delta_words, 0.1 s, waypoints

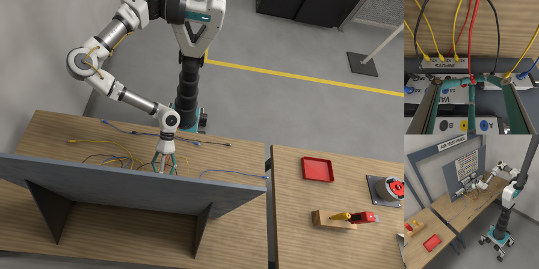R -47 1009 255, -7 68 -73, 83 -36 -42, 12, tips 0 -9 199, 12 6 199, -13 8 199. Base. Camera 1964, 12 89 44, 99 -13 0

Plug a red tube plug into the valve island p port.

R right 1 up 1 away 1 tipaway 0 close 12t500507498i492491496m500500500 B500500500
